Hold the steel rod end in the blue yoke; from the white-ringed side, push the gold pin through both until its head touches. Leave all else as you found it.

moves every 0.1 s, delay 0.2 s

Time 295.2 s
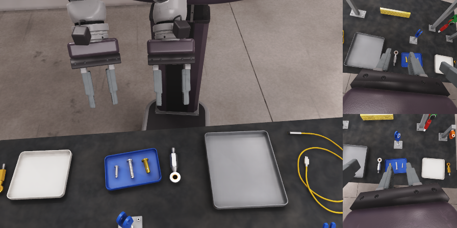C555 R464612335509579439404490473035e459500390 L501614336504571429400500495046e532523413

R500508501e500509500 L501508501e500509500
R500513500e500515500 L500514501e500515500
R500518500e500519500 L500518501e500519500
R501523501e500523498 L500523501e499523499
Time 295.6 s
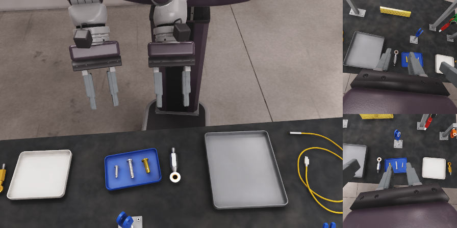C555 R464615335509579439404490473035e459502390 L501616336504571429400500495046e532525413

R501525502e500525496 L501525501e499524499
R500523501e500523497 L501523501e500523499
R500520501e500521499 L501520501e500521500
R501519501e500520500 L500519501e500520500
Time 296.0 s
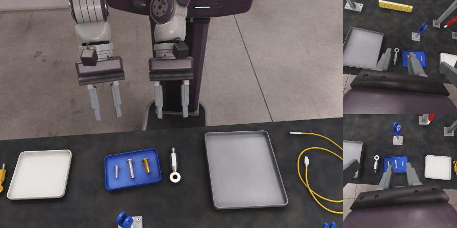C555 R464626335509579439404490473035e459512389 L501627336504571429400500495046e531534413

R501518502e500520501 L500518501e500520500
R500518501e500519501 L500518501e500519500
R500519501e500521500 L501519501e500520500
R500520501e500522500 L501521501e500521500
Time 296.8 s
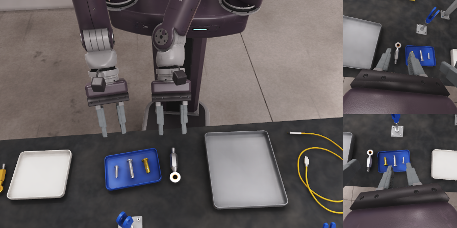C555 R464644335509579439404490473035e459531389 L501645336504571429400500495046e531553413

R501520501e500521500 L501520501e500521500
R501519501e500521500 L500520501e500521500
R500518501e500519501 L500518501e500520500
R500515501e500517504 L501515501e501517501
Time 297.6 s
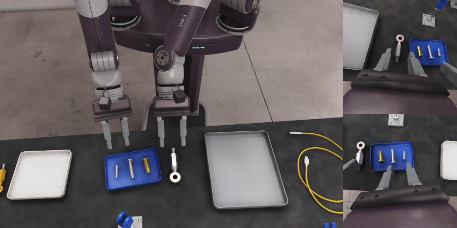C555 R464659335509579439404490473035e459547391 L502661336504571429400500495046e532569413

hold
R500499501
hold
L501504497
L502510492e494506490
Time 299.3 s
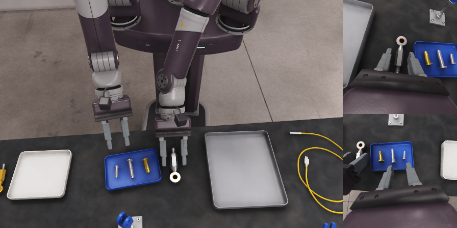C555 R464659335509579439404490473035e459547390 L503672328504571430400500494030e527577403

L500499501500500500490
L500495501499500500490
L500490501
L500480501500500500500
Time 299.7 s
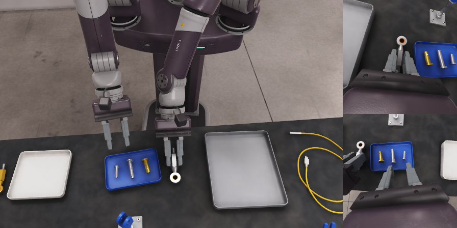C555 R464659335509579439404490473035e459547390 L503672328504571430400500494021e527577403

L501471501
L501472501
L501478501
L500487500
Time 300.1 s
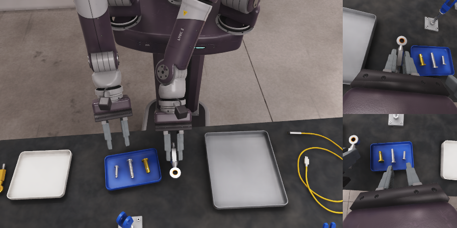C555 R464659335509579439404490473035e459547390 L503663328504571429400500495021e528571405

L500494500
hold
hold
hold
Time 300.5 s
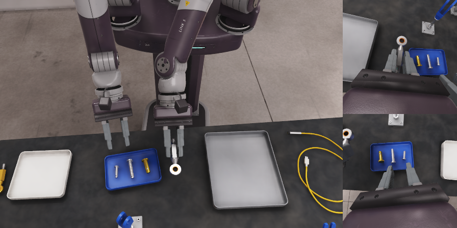C555 R464659335509579439404490473035e459547390 L503658328504571430400500494021e529566406

hold
L501498502
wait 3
L498500499500500501500
L493503496500500504500
L486506490501500509500
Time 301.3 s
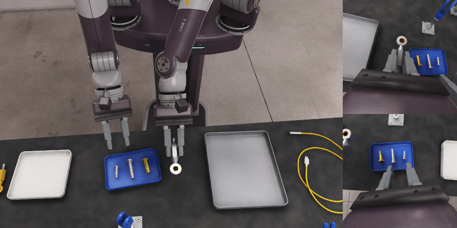C555 R464659335509579439404490473035e459547390 L503658328504571430400500494021e529566406

L480508485503501515500
L476506483504502519500
L476503483504502521500
L476499483505503525500
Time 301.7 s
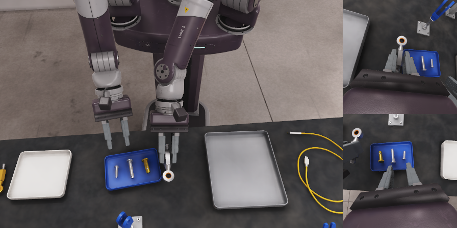C555 R464659335509579439404490473035e459547390 L497661323494573432401487494021e528569403

L476495483507505530500
L478488482508506534500e516519485
Re500500500 L482482482508507534500e513508474
Re500501501 L487475482508507534500e512505469
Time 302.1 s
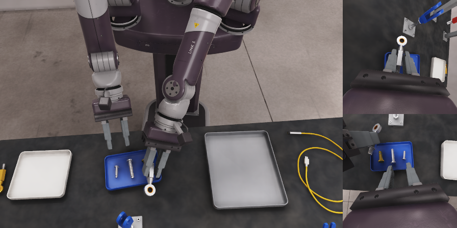C555 R464659335509579439404490473035e459547390 L486662315464571440412452495021e532578399

L493473485510508534500
L499470488511509532500
L506469491512509529500
L512468493511510525500
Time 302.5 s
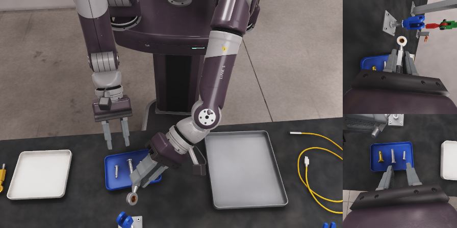C555 R464659335509579439404490473035e459547391 L479654308427551455446416493021e538581386

L516471497509509520500
L516475500508508515500
L514481501506506510500
L509488501503503506500
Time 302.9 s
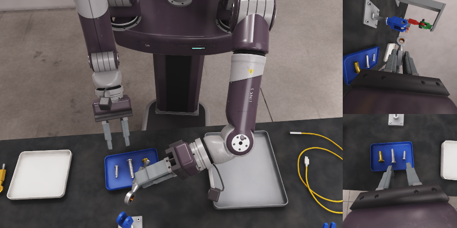C555 R464659335509579439404490473035e459547390 L483641304407526473478404482021e545586376

hold
hold
L500498502
hold
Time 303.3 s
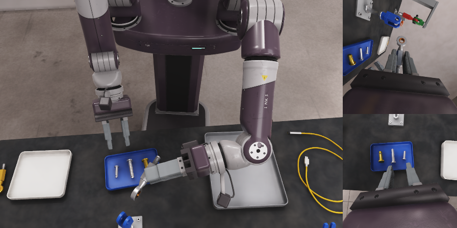C555 R464659335509579439404490473035e459547390 L487636304404518480486404477021e548588374

hold
R499499501
R496499500500501502500
R493499500500502504500
R490499500501503506500
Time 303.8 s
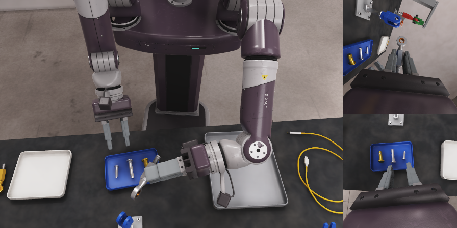C555 R464659335509579439404490473035e459547390 L487636305404518480486404478021e548587374

R486499501502503508500e503500504
R484499503502504509500
R485500505504505508500
R486501508506505508500
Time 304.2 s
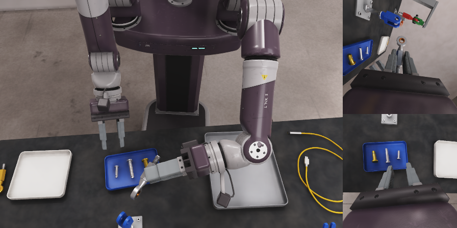C555 R459659335500580440405482476035e459547391 L487636305404518480486404478021e548588374

R489503511507504507500
R493504513508503505500
R499505514509503503500
R506505514508502500500 L500499501
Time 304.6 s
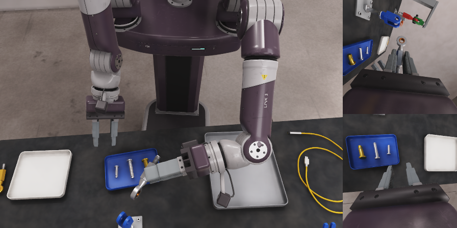C555 R453660338487584447406473481035e460546392 L487636305404518480486404478021e548588374

R512504513507500496500
R518504510506499494500
R522503506503498492500
R526501502500497490500
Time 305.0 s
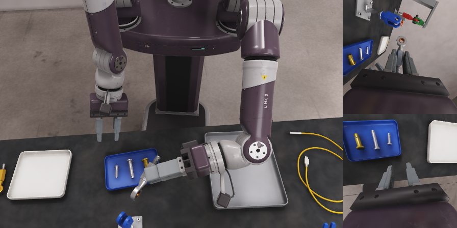C555 R456662343487590458405476479035e462546393 L487636304404518480486404478021e548588374

R527497498498496489500
R526494494496496489500
R524493490494496490500
R522492488492496491500
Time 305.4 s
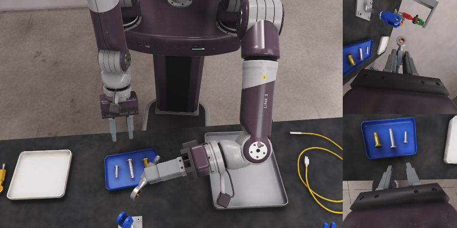C555 R466663344500591459404489475035e464546394 L487636304404518480486404478021e548588374

R519490488492497491500e503516532 Le500503499
R514491489492497490500
R512488492492497490500e486535562 Le500504500
R507489494494497490500
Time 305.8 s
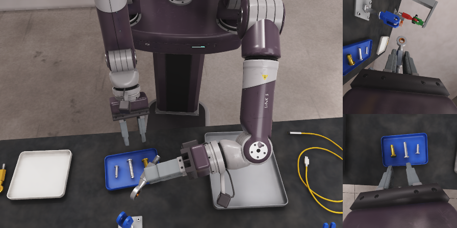C555 R475661338508586450404493473035e467547394 L487636304404518480486404478021e548588374

R504493497497496491500e488518525
R501494498e493500499
R501498497500495493500e495493487
Re493498492
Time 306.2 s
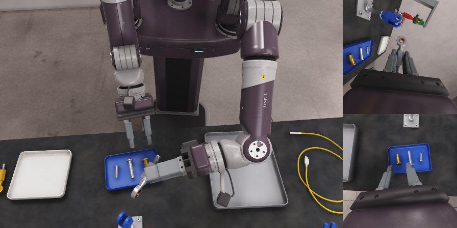C555 R479657336511580441404494474035e465558414 L487636305404518480486404478021e548589375

Re492500496
Re492499496
Re493500496
Re493500495
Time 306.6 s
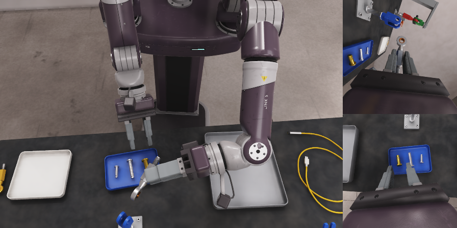C555 R480657334511580441404494474035e465556411 L487636304404518480486404477021e548588374

Re493500495
Re493500496
Re493500496
R501499500499500500495
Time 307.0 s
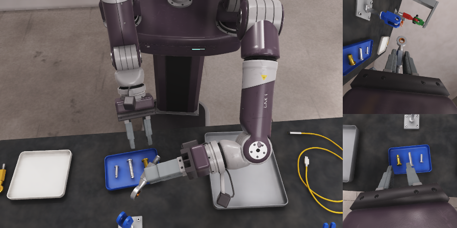C555 R480657335511580441404494474035e465556411 L487636304404518480486404477021e548588374

R503502497494499500500
R502506494490500501500
R501511493493501502500
R503515492
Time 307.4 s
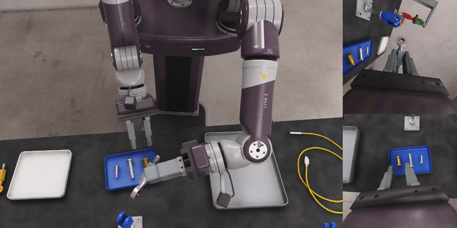C555 R480657334511578438404493474030e466557411 L487636305404518480486404478021e548588374

R504516492
R504515493
R503512495
R501509496
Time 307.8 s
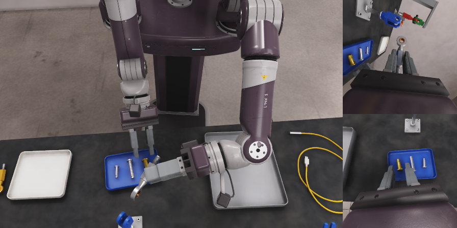C555 R481663330509574434404490475030e468563405 L487636304404518480486404478021e548588374

R500507497
R500505499
R500502500
hold
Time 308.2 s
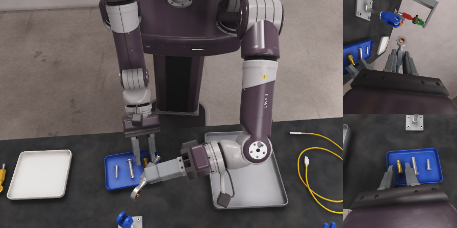C555 R482668327510574434404490475030e469567402 L487636305404518480486404478021e548588374

hold
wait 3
R500499502
hold
hold
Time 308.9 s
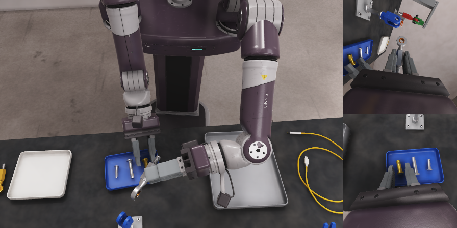C555 R482669327510574433404490475030e469567401 L487636304404518480486404478021e548588374

hold
R500498501500500500470
hold
R500499501
hold
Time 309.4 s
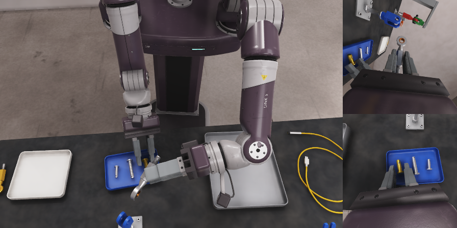C555 R482669327510574434404490475019e469567401 L487636304404518480486404478021e548588374

R500497501
R500493501
R500484501
R500475501
R500471500
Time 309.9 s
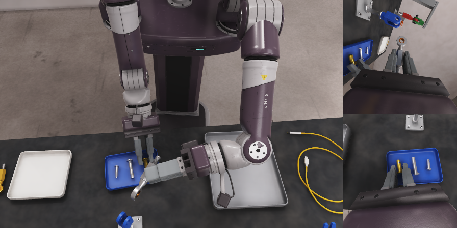C555 R482668327510574434404490475019e469566402 L487636304404518480486404478021e548588374

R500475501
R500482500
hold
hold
